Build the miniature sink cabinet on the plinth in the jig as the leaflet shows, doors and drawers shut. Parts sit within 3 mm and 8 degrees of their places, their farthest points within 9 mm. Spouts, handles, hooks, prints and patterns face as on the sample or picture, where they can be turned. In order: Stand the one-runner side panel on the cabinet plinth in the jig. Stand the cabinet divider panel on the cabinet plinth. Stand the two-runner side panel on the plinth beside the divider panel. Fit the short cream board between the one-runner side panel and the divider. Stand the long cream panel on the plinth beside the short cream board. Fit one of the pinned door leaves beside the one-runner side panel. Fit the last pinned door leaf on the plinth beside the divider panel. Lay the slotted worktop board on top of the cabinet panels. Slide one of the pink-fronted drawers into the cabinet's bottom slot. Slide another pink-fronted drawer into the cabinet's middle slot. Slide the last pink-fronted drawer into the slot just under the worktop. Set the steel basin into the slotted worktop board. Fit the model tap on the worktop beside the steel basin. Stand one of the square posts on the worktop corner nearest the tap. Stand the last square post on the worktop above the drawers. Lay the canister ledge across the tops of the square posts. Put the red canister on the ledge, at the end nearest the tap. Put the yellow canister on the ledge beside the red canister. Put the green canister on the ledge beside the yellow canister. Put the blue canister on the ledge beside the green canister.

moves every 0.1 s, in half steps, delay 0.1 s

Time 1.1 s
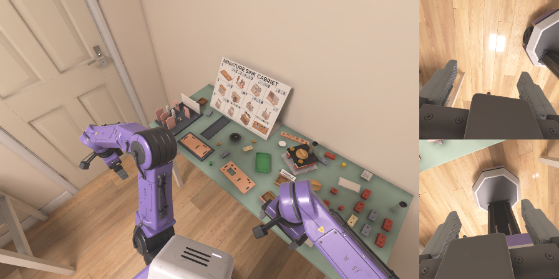C551 R539659290500600500563500423094e578617217 L392687360500600500563500423094e459598322

hold
R500496500 L500496500
R500486500e500486500 L500486500e500486500
R500472500e500472500 L500472500e500470500
R500456500e500456500 L500456500e500456500
R501446498e498450499 L501446498e501450498
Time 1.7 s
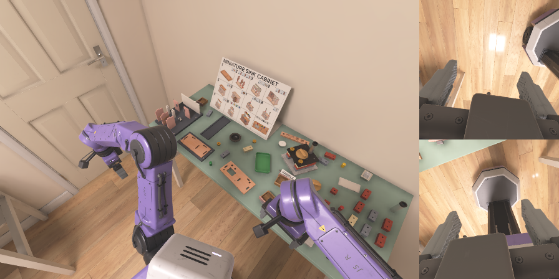C551 R539657290500600500563500423094e578615217 L392684360500600500563500423094e459596322

R501440498e496446498 L501440498e502448496
R500442500e496446498 L500442500e502448496
R500446500e498450499 L500446500e501450498
R500452500e500452500 L500450500e500452500
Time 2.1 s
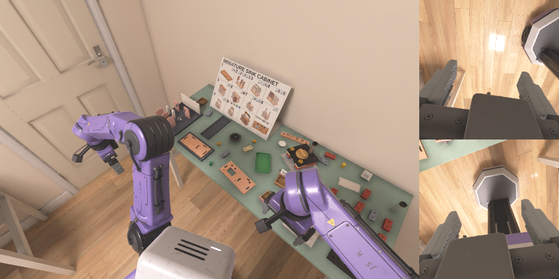C551 R539646290500600500563500423094e578605217 L392674360500600500563500423094e459587321

R500456500e502454501 L500454500e499452502
R500454500e500452500 L500452500e499452502
R500452500e500452500 L500454500e499452502
R500452500e500452500 L500452500e500452500
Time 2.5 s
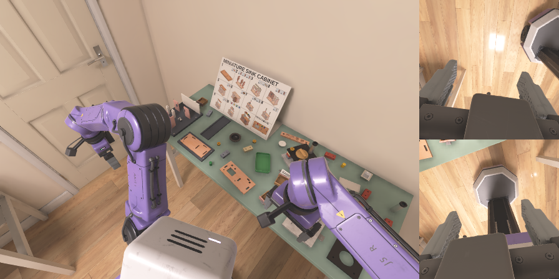C551 R539637290500600500563500423094e578596217 L392665360500600500563500423094e459578321

R501454498e502454501 L500454500e500452500
R501454498e500452500 L500452500e500452500
R500454500e500454500 L500454500e499452502
R500462500e504456502 L501462498e498454504
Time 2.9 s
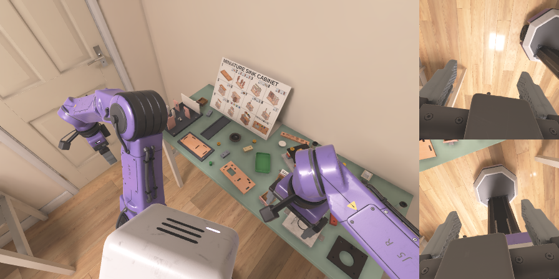C551 R539629290500600500563500423094e578587217 L392656360500600500563500423094e459569321

R500476500e504470502 L501476498e498466505
hold
L500498500
hold
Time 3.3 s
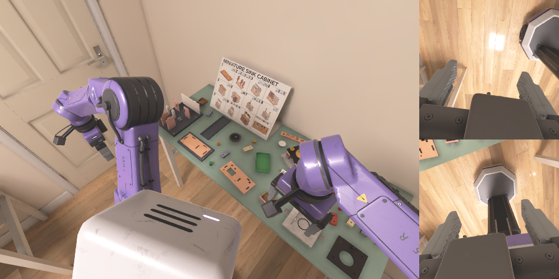C551 R539624290500600500563500423094e578581217 L392651360500600500563500423094e459562322

hold
hold
hold
B500500504
B500500513
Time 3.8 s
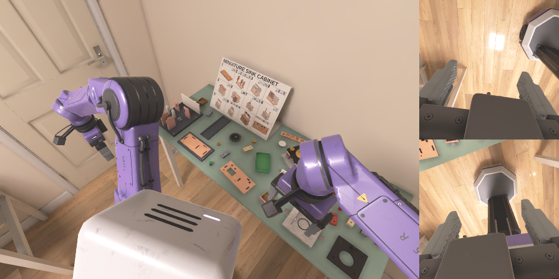C551 R539623290500600500563500423094e578581217 L392651360500600500563500423094e459562322

B500500524
R497498501 L496500498 B500500534
B500500543
B500500552
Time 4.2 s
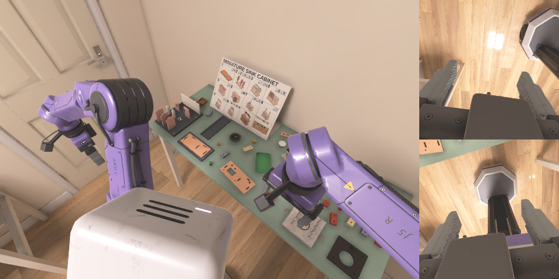C551 R534623295500600500569500428094e579581223 L382651353500600500569500428094e453562321

L498500499 B500500560
R498500499 L498500499 B500500566
B500500571
B500500576
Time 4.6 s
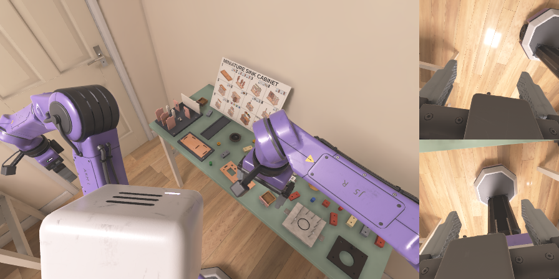C551 R521623305500600500581500441094e578581241 L361651334500600500581500441094e438562316

L499500497 B500500580
B500500582
B500500583
B500500582
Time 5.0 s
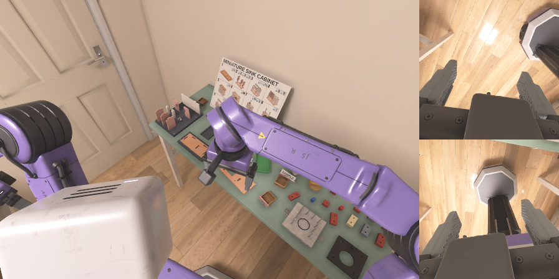C551 R502623314500600500592500462094e573581265 L339651305500600500593500462094e419562305

R500500500 B500500580
B500500577
B500500573
B500500568
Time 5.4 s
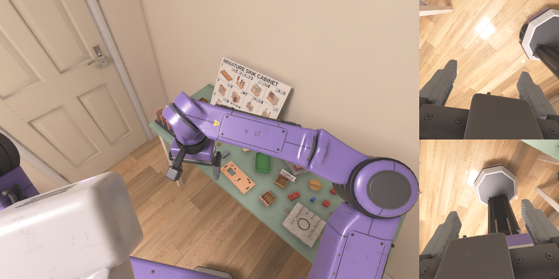C551 R481623318500600500599500484094e561581287 L325651271500600500599500485094e402562290

B500500561
L502498501 B500500553
B500500545
L501498503 B500500536
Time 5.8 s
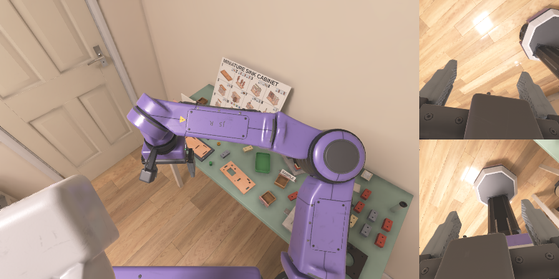C551 R466623318500600500600500502094e549581302 L320651245500600500600500502094e392562276

R504498502 B500500526
L501500503 B500500515
R504500502 L503500503
B506500501
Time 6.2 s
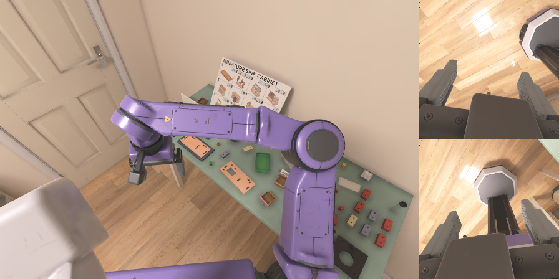C551 R460623317500600500600500509094e543581308 L319651235500600500600500509094e389562269

B517500499
B529500500
L498500510 B539500499
B547500499
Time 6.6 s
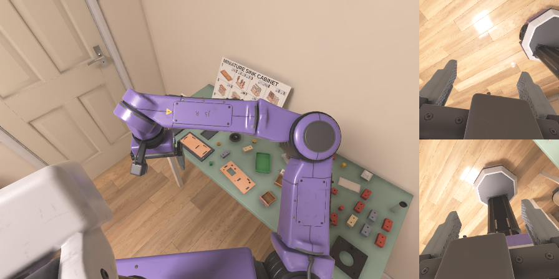C551 R460623324500600500600500509094e542581315 L319651242500600500600500509094e388562275

B555500499
R502500501 B561500500
B566500500
B568500500
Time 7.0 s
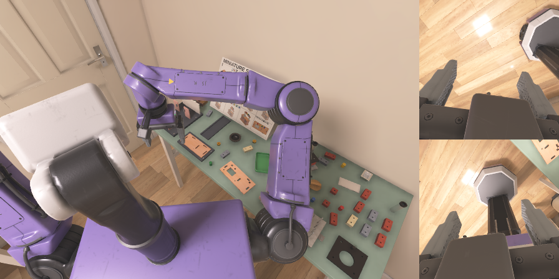C551 R458623349500600500600500508094e540581337 L317651267500600500600500509094e386562298

B568500499
B566500499
B563500499
B558500500
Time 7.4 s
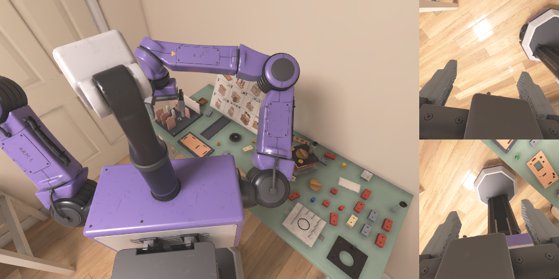C551 R455624379500600500600500508094e538581365 L314651297500600500600500508094e384562327

B550500500
B542500500
B532500499
B521500500
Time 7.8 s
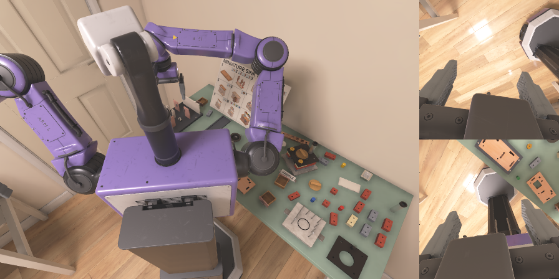C551 R454624399500600499600500508094e536581387 L313651317500600499600500508094e382562349

B509500500
B502500495
B499500483
B500500468
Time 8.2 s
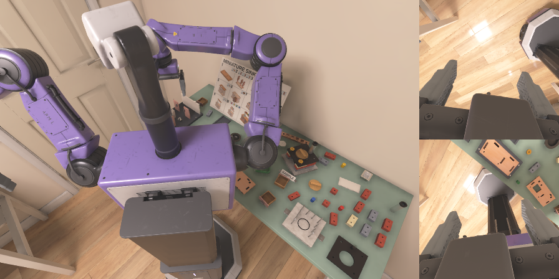C551 R454623402500600500600500507094e536581393 L312651322500600500600500507094e382562355

L502500505 B500500453
R505502509 L502498510 B500500442
L503498508 B500500434
B500500428
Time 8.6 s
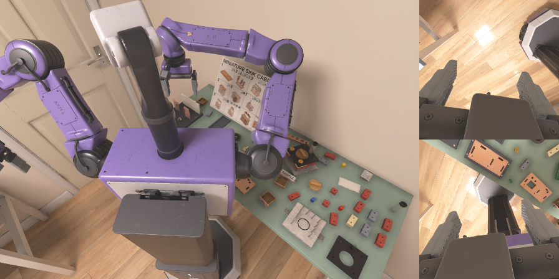C551 R467624404500600500600500493094e546581383 L315651345500600500600500493094e388562365

R502498495 B500500425
L501500498 B500500425
B500500428
B500500434
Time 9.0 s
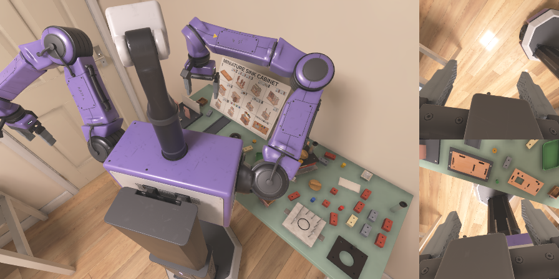C551 R487623401500600500596500471094e559581365 L326651377500600500596500471094e401562381

B500500443
L499500497 B500500454
L497500497 B500500467
B500500481
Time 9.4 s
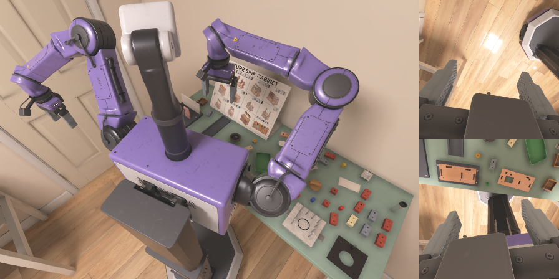C551 R501623396500600500590500456094e567581348 L338651398500600500590500456094e413562391

R496500500 L496500498
R495500502 L496500498
hold
hold
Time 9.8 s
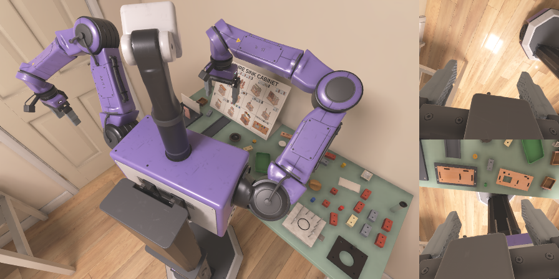C551 R502623396500600500589500454094e567581344 L339651401500600500589500455094e416562393

hold
L503500499
hold
hold
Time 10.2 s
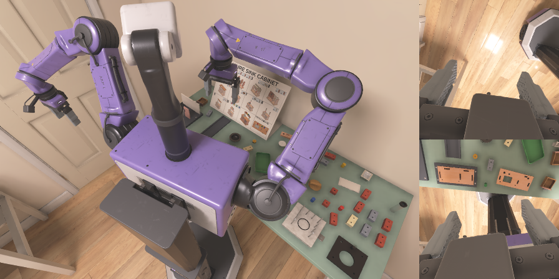C551 R502623396500600500589500455094e567581345 L339651401500600500589500455094e416562393

hold
L509504508500502500460
L524510519500502500460
L547520538500504500460
L565530555500506500463
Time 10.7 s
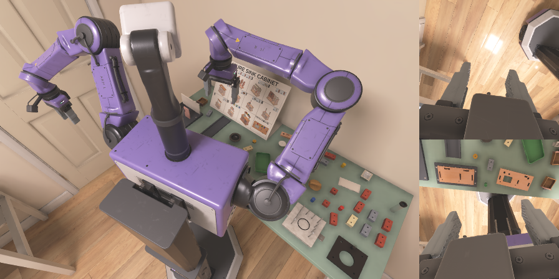C551 R502623396500600500589500455094e567581345 L341652403500600500589500454046e417562393

L582536567500510500500e557510514
L590540574500510500500e562514514
L593542576500510500500e560516513
L594542579501510498500e554516511
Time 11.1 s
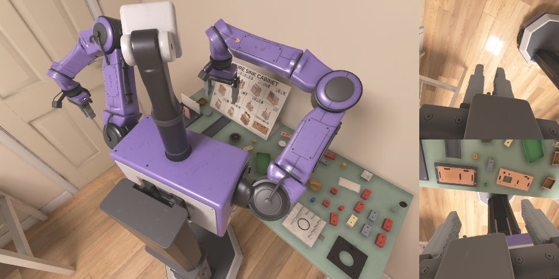C551 R502623396500600500589500455094e567581345 L356659415499600499586500449019e427564395

L594542579501510498500e551516509
L594542579501510498500e548518510
L594544579503510499500e545520511
L594542579503510499500e543522512
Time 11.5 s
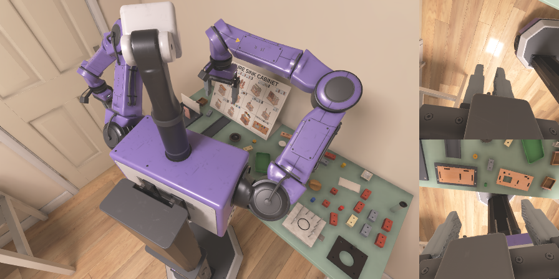C551 R502623396500600500589500455094e567581345 L374667429500600499583500444019e437567397

L594542579501512498500e538524512
L594542579501512498500e535528515
L594542579501510498500e534530517
L594542580503510499500e533532519
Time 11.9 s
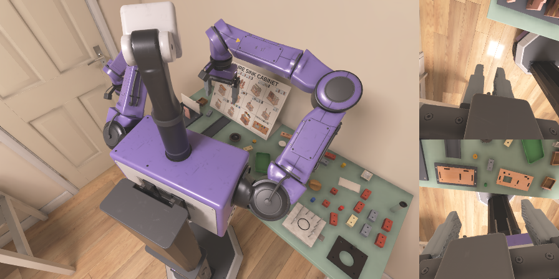C551 R502623396500600500589500455094e567581345 L391675443500600499578500438019e445572400

L594542580503510499500e531534520
L591542577503510499500e527538523
L577544564501508498500
L557548549501506498500
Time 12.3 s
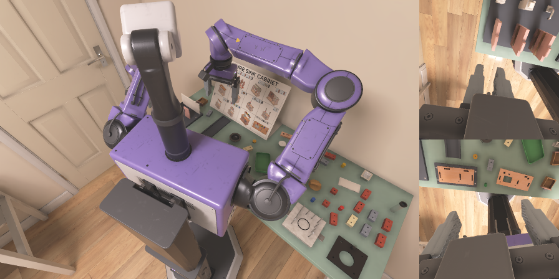C551 R502623396500600500589500455094e567581345 L408683457500600500574500433019e451579404

L531546529
L513540515
L503524503
hold
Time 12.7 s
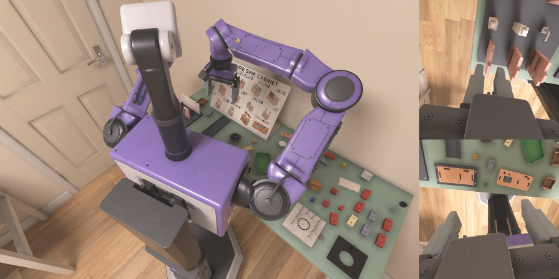C551 R502623396500600500589500455094e567581345 L414692462500600499573499432019e452584408

hold
hold
hold
L499508502
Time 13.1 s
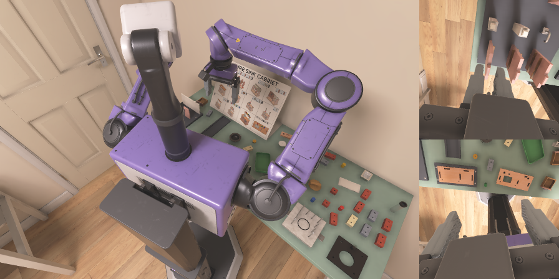C551 R502623396500600500589500455094e567581345 L414692462501600500573500432019e452585408

L499516502499502502500
L500530500
L500538500
L500536500e501522513
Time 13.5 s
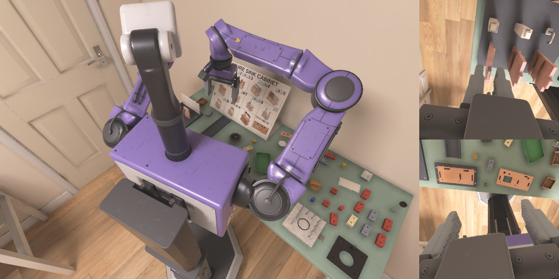C551 R502623396500600500589500455094e567581345 L414696462500600499573500431019e452586410

L500528500
hold
hold
hold
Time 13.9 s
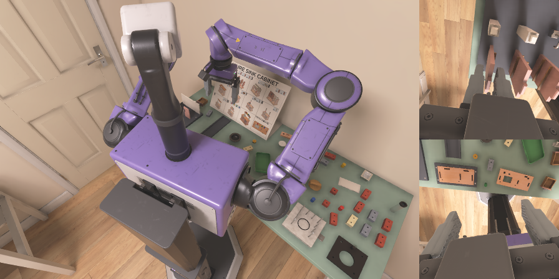C551 R502623396500600500589500455094e567581345 L414701463500600499573500431019e452590412

L500500500500500500482
L500500500
hold
hold
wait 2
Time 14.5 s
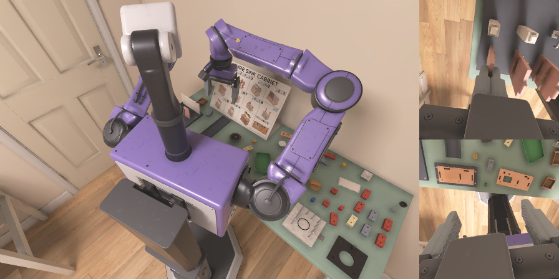C551 R502623396500600500589500455094e567581345 L414700462500600500573500431005e452590412

L500488500
L500472500
L501444498
L502420495e512460464
L512400488
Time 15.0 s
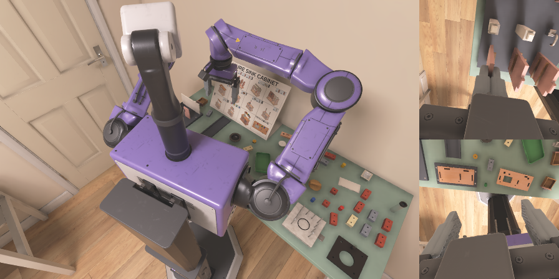C551 R502623396500600500589500455094e567581345 L414696463500600500573500431005e452587410

L523396477e506436437
L540412463e494426425
L556434448e484426417
L568462434e485436415
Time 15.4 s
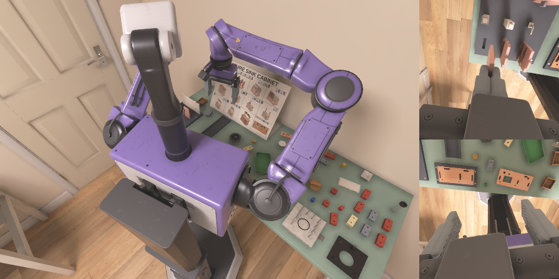C551 R502623396500600500589500455094e567581345 L418678459500600500573500431005e453576399

L579482423e484444417
L586500418e483454425
L591512418e481462435
L588522419e478470446
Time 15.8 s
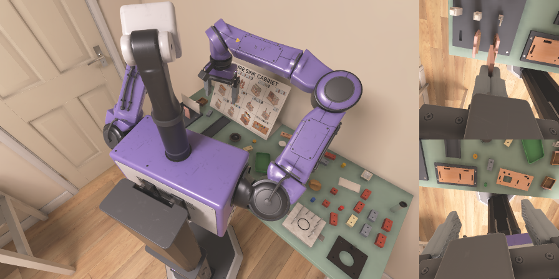C551 R502623396500600500589500455094e567581345 L431673446499600500573501431005e451565383

L585532421e474476465
L575552428e476488494
L565572441e493504521
L546586459e508520547
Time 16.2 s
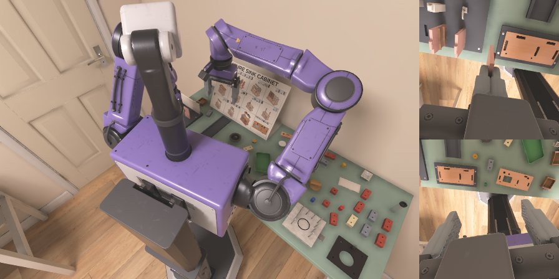C551 R502623396500600500589500455094e567581345 L447679431499600500573501431005e447561376

L531588474
L515572487
L507550494
L501524498
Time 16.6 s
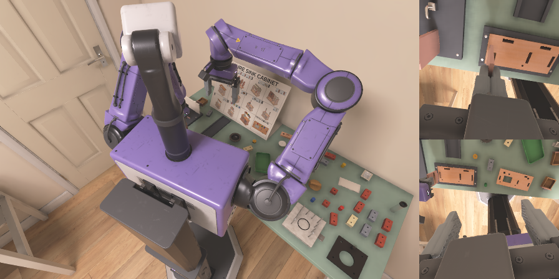C551 R502623396500600500589500455094e567581345 L453694425499600499572500431005e449565385

hold
hold
L500500500
hold
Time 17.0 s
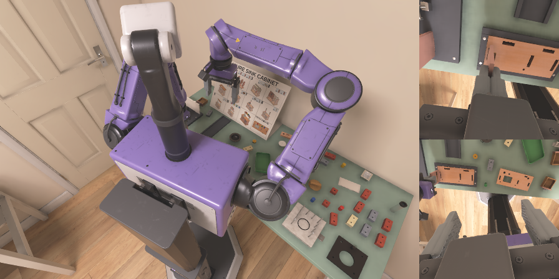C551 R502623396500600500589500455094e567581345 L453697425500600500572500431005e449567388

hold
L500504500
L500508500502500501500
L500512500
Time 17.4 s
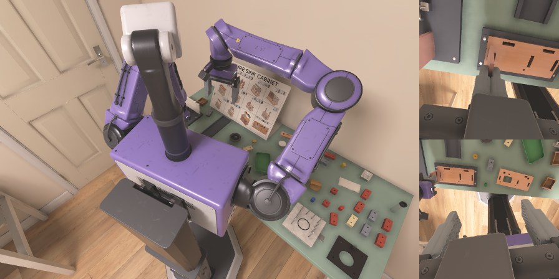C551 R502623396500600500589500455094e567581345 L453698425500600499573500431005e450567388

L500512500
L500512500
L500514500
L500516500
